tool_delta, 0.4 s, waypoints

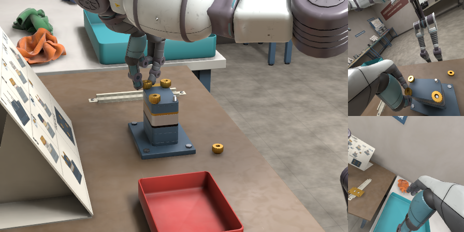R 57 141 1796, 0 100 0, -99 0 -13, 119, tips 21 -14 152, 30 130 154, 6 130 155. L -59 451 1230, 0 100 0, -65 0 -76, 10, tips 21 -35 153, 24 -76 155, 8 -55 92. Camera 585, 0 40 92, 100 -1 0

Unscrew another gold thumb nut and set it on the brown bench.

R501500500 L501503500500500429490t502483496i503516495m501501493
